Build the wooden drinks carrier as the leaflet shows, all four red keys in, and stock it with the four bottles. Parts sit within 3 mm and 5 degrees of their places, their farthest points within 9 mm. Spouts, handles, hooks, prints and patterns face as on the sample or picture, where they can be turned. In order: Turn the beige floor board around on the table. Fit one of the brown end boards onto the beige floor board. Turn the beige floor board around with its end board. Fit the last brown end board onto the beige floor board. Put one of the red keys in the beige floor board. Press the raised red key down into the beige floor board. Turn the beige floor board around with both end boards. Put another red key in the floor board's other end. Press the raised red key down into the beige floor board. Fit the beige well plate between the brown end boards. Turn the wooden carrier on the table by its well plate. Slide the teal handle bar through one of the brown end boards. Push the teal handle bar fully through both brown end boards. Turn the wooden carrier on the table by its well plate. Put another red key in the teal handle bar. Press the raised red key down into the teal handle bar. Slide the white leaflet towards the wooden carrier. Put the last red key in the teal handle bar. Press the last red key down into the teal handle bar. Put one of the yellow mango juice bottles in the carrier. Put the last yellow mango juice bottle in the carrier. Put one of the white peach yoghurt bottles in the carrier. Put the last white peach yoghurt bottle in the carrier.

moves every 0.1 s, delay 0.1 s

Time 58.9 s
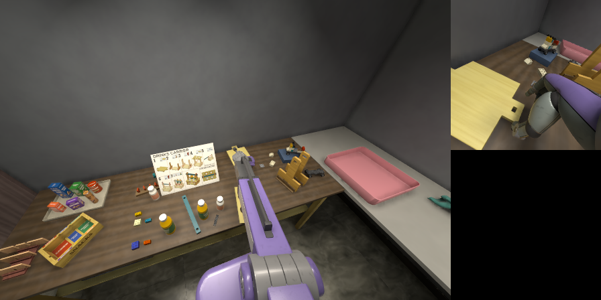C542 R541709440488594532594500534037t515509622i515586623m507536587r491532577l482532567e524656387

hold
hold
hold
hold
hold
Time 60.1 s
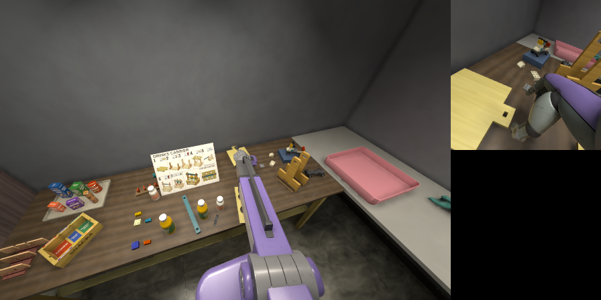C542 R545703437491593535596499527043t515505622i515590622m507537587r491532578l482532570e525652384

R528481476506518498500
R529482476506519498500
R528484477506520498500
R527485477507520497500
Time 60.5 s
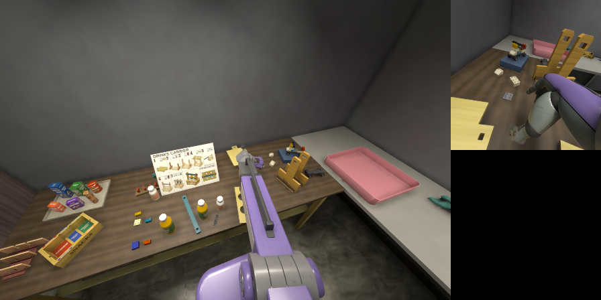C542 R556696428503590544600495503047t515502622i515592622m507537587r491532578l482532570e528649378

R527487478507520497500
R527489478506519497500
R527490479506519498500
R528491480506520498500
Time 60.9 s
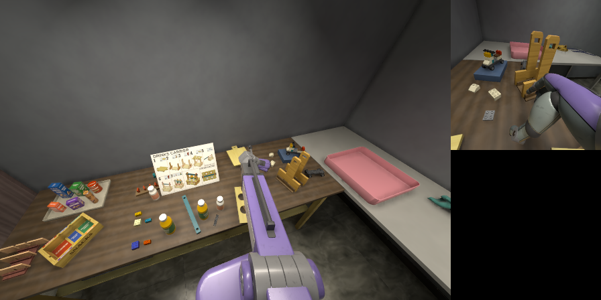C542 R568691419518585549597493476047t515502622i515592622m507537587r491532578l482532570e531647374

R528493481507520498500
R528494482506520497500
R529495481506520497500
R530496482506520497500
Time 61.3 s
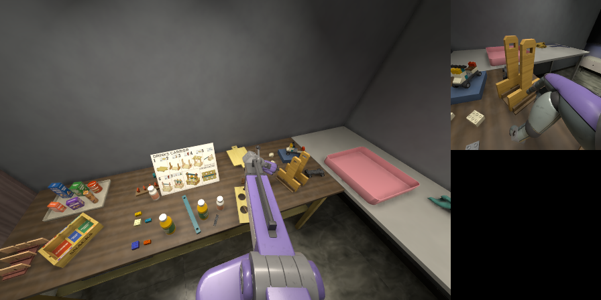C542 R579688412534580549587494451047t515502622i515592622m507537587r491532578l482532570e536646374

R532497483506519498500
R532498484506519498500
R533499485506519498500
R532500487506518497500
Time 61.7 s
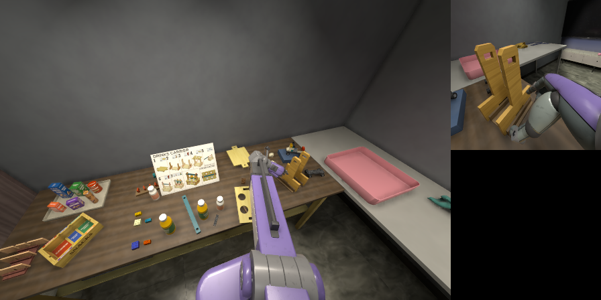C542 R592687405548575545571497430047t515502622i515592622m507537587r491532578l482532570e543647375

R526500490505515498500
R520500493504511498500
R511499496502506499500
hold
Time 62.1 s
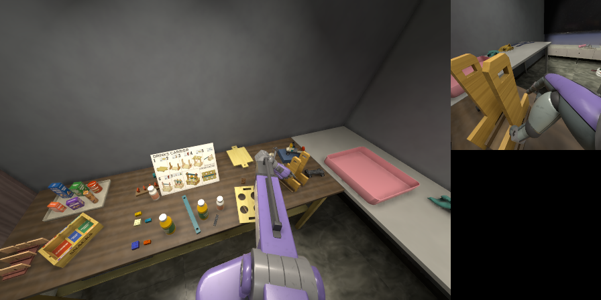C542 R602687402558571540557500418047t515502622i515592622m507537587r491532578l482532570e551648379

hold
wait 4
R504505503
R508511506
R511514507
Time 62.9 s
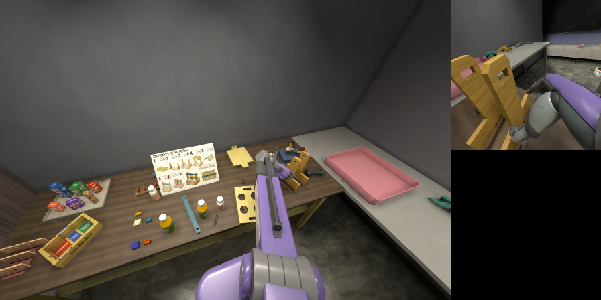C542 R603687402559571540556500417047t515502622i515592622m507537587r491532578l482532570e552649379

R510513507t500502500i500498500
R509510506t500505500i500495501
R507508504
R504504502i499494501
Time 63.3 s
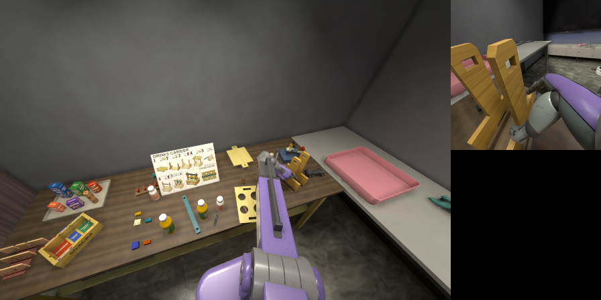C542 R606693405559571540556500417045t515504622i515590622m507537587r491532578l482532570e555653383

Rt500502500i499497501
Rt500502500i500497501
Rt500502500i500495500
Rt500502500i500495500
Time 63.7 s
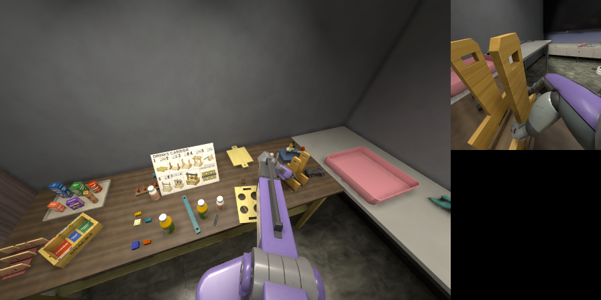C542 R607694405559571540556500417038t515508622i515585623m507537587r491532578l482532570e556655383

Rt500502500i500495500
R501500499500501500500t500503500i500494500
Rt500503500i500493500
Rt500504500
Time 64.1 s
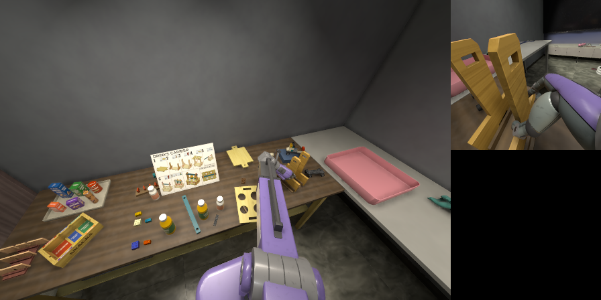C542 R607694405559571539556500417032t515511622i515579623m507537587r491532578l482532570e556655383

R500499500t500506499i500494500r500499499
Rt501521496i502480497m500498496r500499496l501500498
Rt503534491i505466492l501499496
Rt504537489i506461489m500498496r500499496l502499496
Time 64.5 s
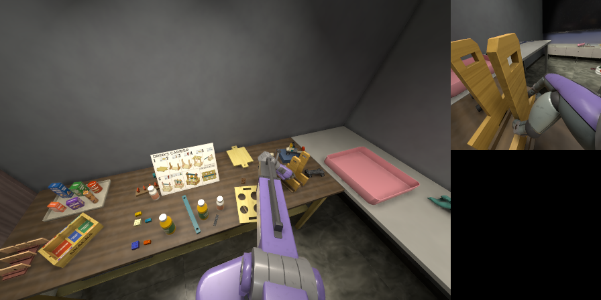C542 R608694406559571539555500417028t515513622i515576623m507536585r491531577l482532569e556655384

Rt504538488i505460488m500498496r500499496l502499496
Rm500498496r500499496l502500496
Rt504539487m500499496r500499496l501499496
Rm500499496r500499496l501499496
R500496499m500499496r500499496l500499496
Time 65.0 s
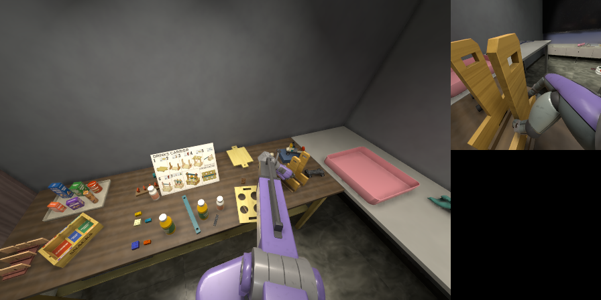C542 R608694406559571539555500417026t515514622i514575623m507533579r492530572l484531563e556655384

R500489499m500499496r500499496
R500482499m500499496r500499496l500501498
R500479499m500499496r500500496
R500476500
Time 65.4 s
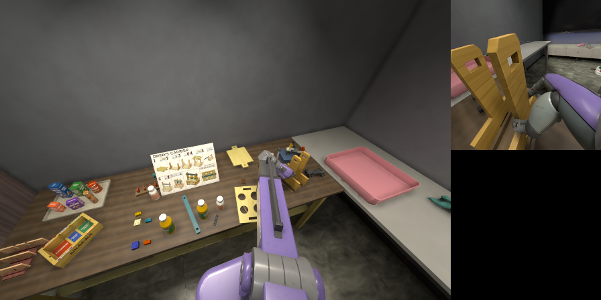C542 R608690405559571539555500417025t515514622i514576623m507532575r492529568l483530559e556652383

R500472500t503538487m500500497r500500496l500501499
R500472499
R500475499
R500483500
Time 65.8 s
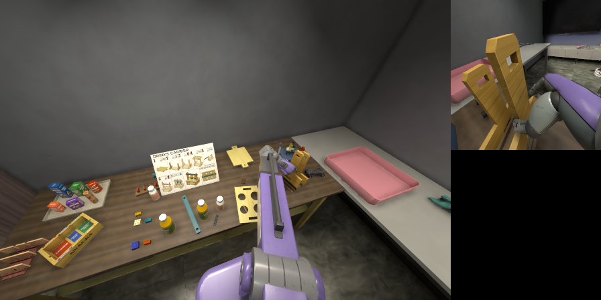C542 R608681405559571539555500417025t515514622i514576623m507532571r492529565l483531556e556643383

R500491500
hold
hold
R493501502501496500500
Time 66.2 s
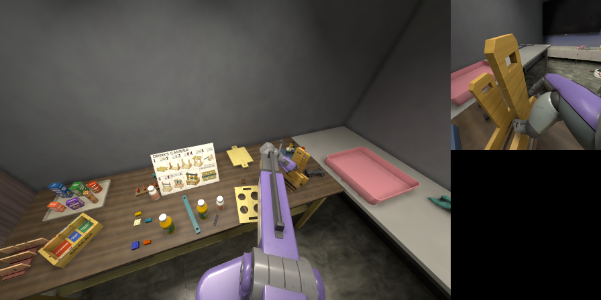C542 R608676406559571539555500417025t514514622i514576623m507532571r492529564l483531556e556640383

R486502505501491500500
R477502509501486500500
R472502511500483500500
R469501512500481500500
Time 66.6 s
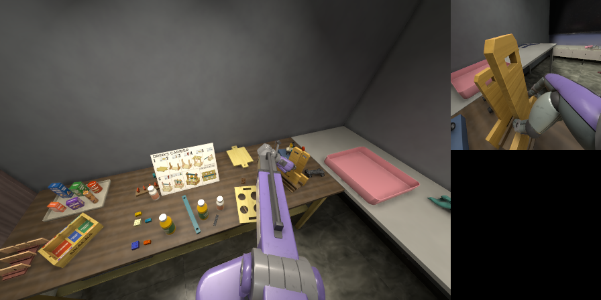C542 R603677408555570546564501423025t514514622i514576623m507532570r492529564l483531556e552640380

R469500513500480500500
R468498513501480500500
R468497514501480500500
R468497513501480500500
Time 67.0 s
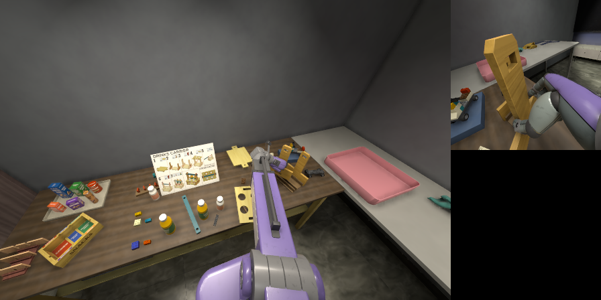C542 R590678414541570558581500442025t514514622i514576623m507532570r492529564l483531556e543641374

R469498514501479500500
R469498514501479500500
R469499514501480500500
R469502514501480500500
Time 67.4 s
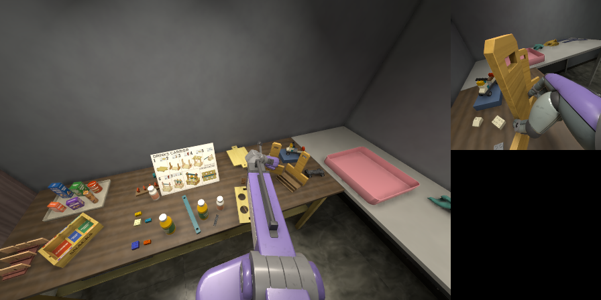C542 R577677420524570568594500466025t514514622i514576623m507532570r492529564l483531556e537640368

R469504514501480500500
R469508514501480500500
R469511514501480500500
R470515515500480500500
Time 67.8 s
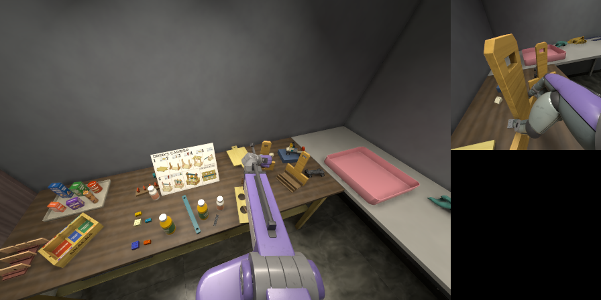C542 R563679426505569572600500492025t514514622i514576623m507532570r492529564l483531556e533642364

R470519515500480500500
R470524514501481500500
R472526513501482501500
R477524511500485501500
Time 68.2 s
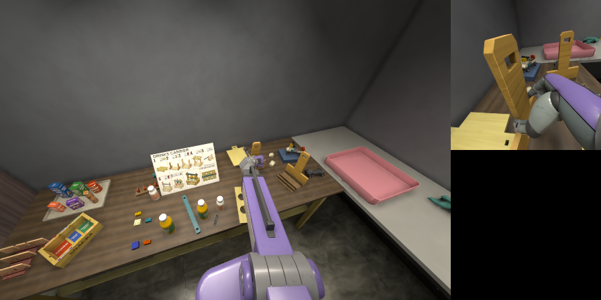C542 R551686432487568572598499519025t514514622i514576623m507532570r492529564l483531556e531648364

R485518508500489500500
R492510504500494500500
R498504501
hold
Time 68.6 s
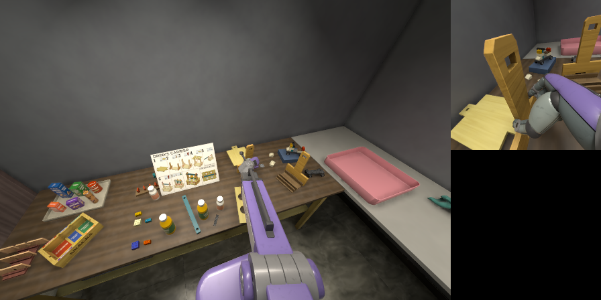C542 R543694435476568569594499534025t514514622i514576623m507532570r492529564l483531556e531655365

hold
hold
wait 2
R500502501
R499504502500500501500t503538487i507460487m500501499
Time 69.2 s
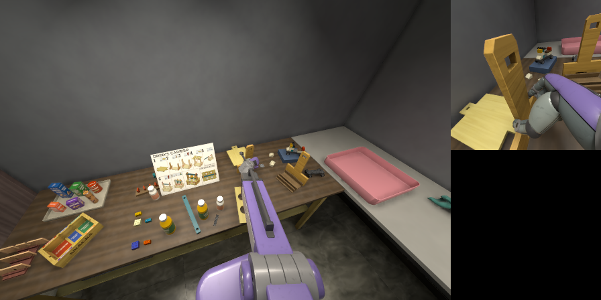C542 R543694435475568569594500534025t514514622i514576623m507532570r492529564l483531556e531655365

R499505502
R500503502
hold
hold
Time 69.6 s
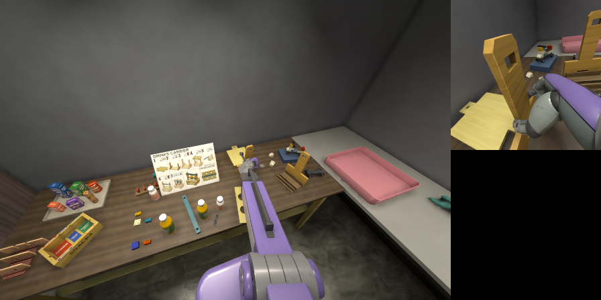C542 R543696436475568569594501534025t514514622i514576623m507533570r492529564l483531556e531656366

hold
R499500502501500500500
R499499504502500501500
R498500505505500501500
R499500505506500502500
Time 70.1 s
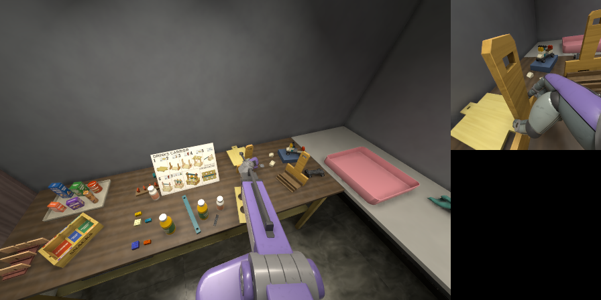C542 R542696437474567569594501534025t514514622i514576623m507533570r492529564l483531556e531657367

R499500503
R500500501502500501500
R500499500
hold
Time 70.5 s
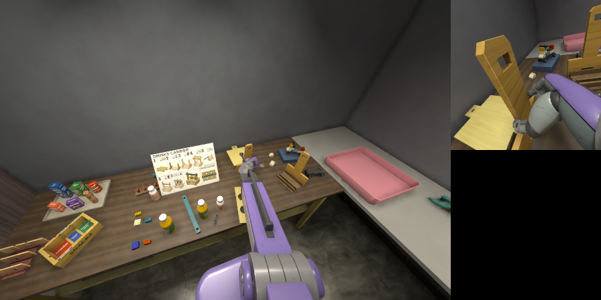C542 R542696439473563573594501534025t514514622i514576623m507533570r492529564l483531556e531659367

hold
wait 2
R500499499501500500500
R501500498502500500500t501529492i505469493
Rt500510498i501489499r500500499
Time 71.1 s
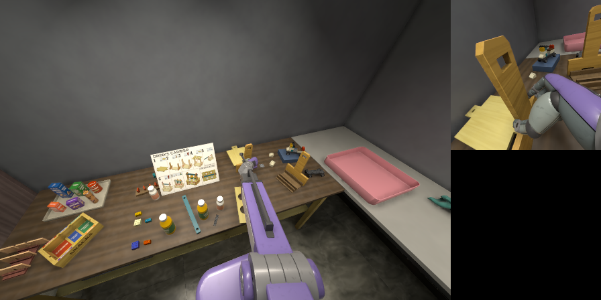C542 R542696439473563573594500534025t514514622i514576623m507533570r492529564l483531556e531659367

Rt500499500i500501500r500500499
Rr499500500
Rt500499500r499500500
Rt500499500i501500500r500500499
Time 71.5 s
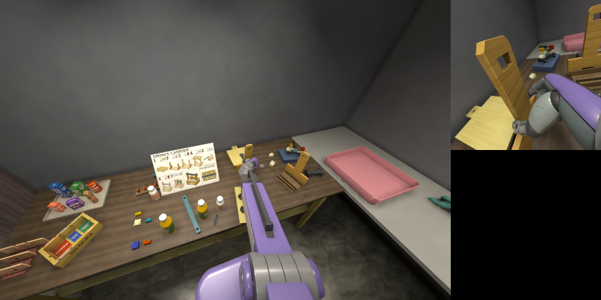C542 R542696438473562574594500534029t514512623i514578623m507533570r492529565l483531556e531659366

Rt500498500i500502500m500500501r501500500
Rt500496499i500506500m500501506r500500503l500499504
Rt500494499i500509499m500502509l500500508
Rt501495499i501508499m499502509r499502509l500500506
Rt501498500m499502508l500501508
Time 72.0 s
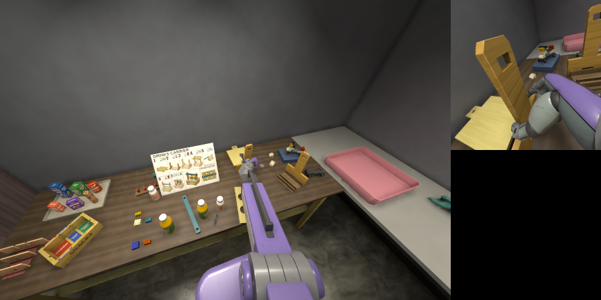C542 R542696438473562574594500534038t514507622i514585622m507534577r492529568l482531561e531659366

Rm499502507r500501505l500501505
Rm500501506r500501503l500502504
Rt500501500m500501504r500501503l500501502
Rl500501502
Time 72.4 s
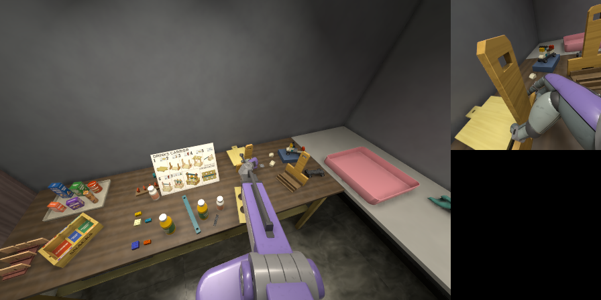C542 R542696438473562574594500534041t515506622i515589622m506536586r492531576l482532567e531659366

Rl500500502
Rr500500501l500500503
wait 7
R500499498
R503499491
R506502484
R506515483498500500500
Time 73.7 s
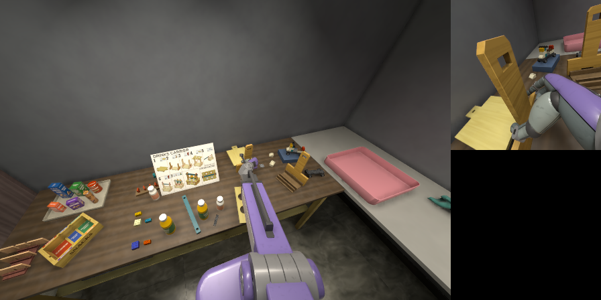C542 R542696437473562574594500534041t515506622i515589622m506536586r491531578l482532570e531659365

R504530488496499499500
R501544494493499498500
R499548499493499497500
R498540504494499497500
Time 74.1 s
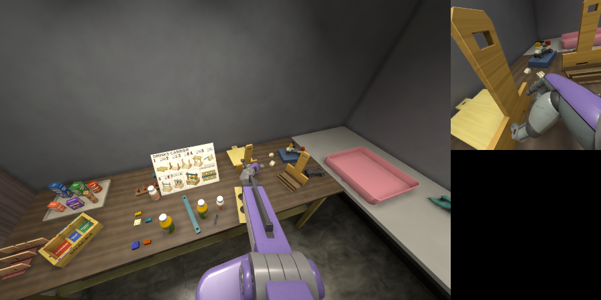C542 R544706432473565571594500535041t515506622i515589622m506536586r491531578l482532570e533666362

R497528507495499498500
R497514508
R496505509
R497500509
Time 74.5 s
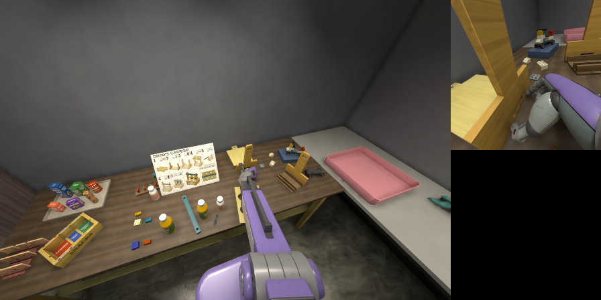C542 R543719435474570566593500536041t515506622i515589622m506536586r491531578l482532570e531675367

R497499509
R497499510
R496499511t503500500
R496499511t504501501
